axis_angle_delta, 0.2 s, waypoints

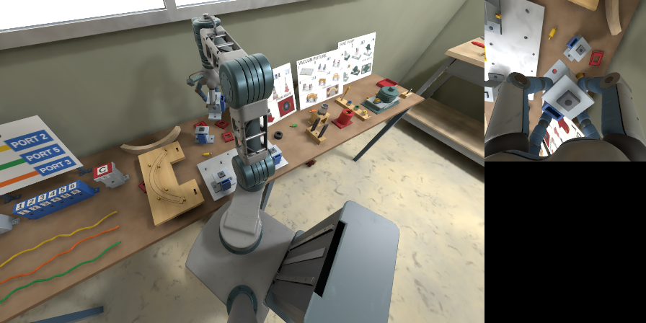R 451 -358 1109, 11 -11 -99, 55 -82 15, 66, tips 0 -43 156, 43 0 157, 0 41 156, -45 0 157. Base. Head -55 55. Camera -18 103 1546, 33 -47 -82, -82 -57 0

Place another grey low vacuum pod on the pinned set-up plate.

position: -0.7 1.7 -0.3; rotation: 0.03 0.19 0.98 9.1; gripper: 5.1; thumb: 0.0 1.7 -0.5; index: -3.0 0.0 -1.1; middle: -0.1 -2.9 -1.2; ring: 3.1 0.0 -1.1
base: 0.0 0.0 0.0
